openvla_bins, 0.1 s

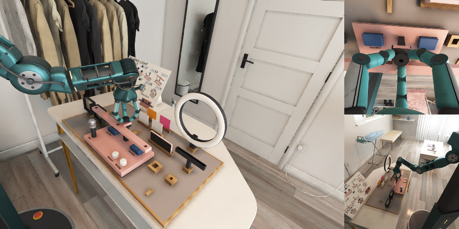R -202 13 780, -10 86 50, 38 50 -78, 30, tips 0 -24 152, 19 11 152, -21 12 152. Base. Camera 595, 11 -85 -51

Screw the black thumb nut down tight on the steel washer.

128 128 128 134 97 109 40 128 129 127 128 128 128 128 128 128 128 128 128
